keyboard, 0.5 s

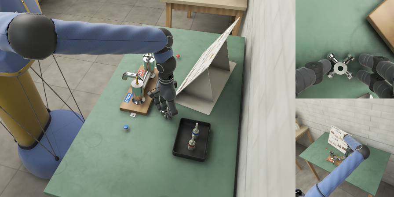R 50 872 764, 1 100 0, -47 0 89, 45, tips 0 -35 176, 15 33 178, -15 33 178. Base. Camera 894, -3 72 69, 100 3 0

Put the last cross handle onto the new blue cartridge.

> r12 x29 thumb 0 9 -3 index 0 -8 -1 middle 0 -8 -2
